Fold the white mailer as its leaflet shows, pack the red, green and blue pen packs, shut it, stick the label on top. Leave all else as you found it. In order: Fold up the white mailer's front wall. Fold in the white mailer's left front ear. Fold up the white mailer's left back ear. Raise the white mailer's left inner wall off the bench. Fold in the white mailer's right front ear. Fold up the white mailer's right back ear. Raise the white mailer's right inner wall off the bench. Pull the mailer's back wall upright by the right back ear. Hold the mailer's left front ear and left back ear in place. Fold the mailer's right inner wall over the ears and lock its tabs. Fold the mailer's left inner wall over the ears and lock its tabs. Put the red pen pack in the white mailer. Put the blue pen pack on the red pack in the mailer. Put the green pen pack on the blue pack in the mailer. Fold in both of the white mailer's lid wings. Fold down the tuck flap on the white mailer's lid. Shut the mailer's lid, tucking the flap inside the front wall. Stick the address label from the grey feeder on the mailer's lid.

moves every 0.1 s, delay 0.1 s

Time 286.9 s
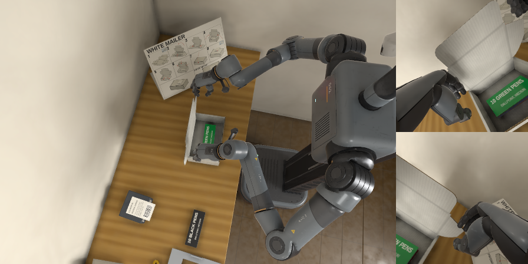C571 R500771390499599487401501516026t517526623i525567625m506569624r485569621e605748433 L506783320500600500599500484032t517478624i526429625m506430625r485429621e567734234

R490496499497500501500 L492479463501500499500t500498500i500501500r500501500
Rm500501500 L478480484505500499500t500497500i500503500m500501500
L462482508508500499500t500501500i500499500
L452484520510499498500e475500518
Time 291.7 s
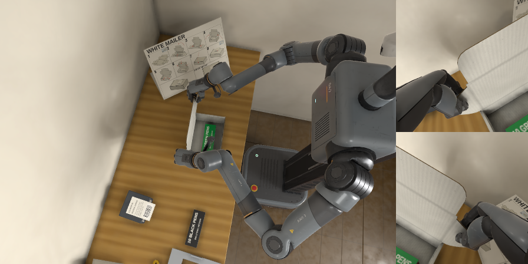C571 R495784387498598483401500516000t517538623i524553624m506552625r487551621e603751428 L484784319503598517599500484000t517462623i524447625m506447624r487447621e563732235

R502498499 L502497499
hold
R501500500
hold
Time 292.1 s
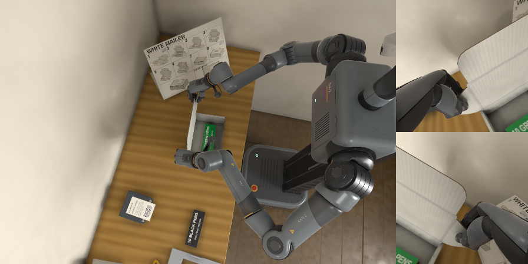C571 R495783387498598483401500516000t517538623i524553624m506552625r487551621e603751428 L484783319503598517599500484000t517462623i524447625m506447624r487447621e563732235

R500500500500501500500 L500500500500499500500
R502500500500507498500 L502500500500491498500
R504500499499514497500 L506500500500480495500e499508509
R505500498498518496500 L508500500500473494500e498511514
R505501498498519496500 L509501501501471493500e497513517
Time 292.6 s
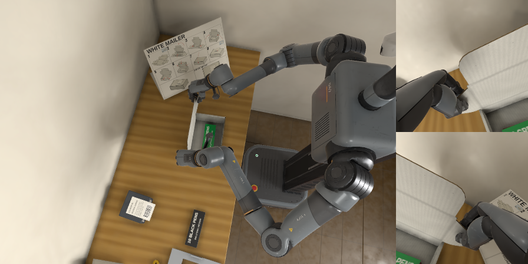C571 R496783387498598482404504529000t517538623i524553624m506552625r487552621e603752426 L486783319504598518600495503000t516462623i524447625m506446625r487447621e563734237

R505501498499520496500t502513496i500496499 L509501502503471493500
R505501498498520496500 L510501503504471494500
R506500496496522496500 L511501504505471495500
R508500495494526496500e497507481 L511501504506471495500
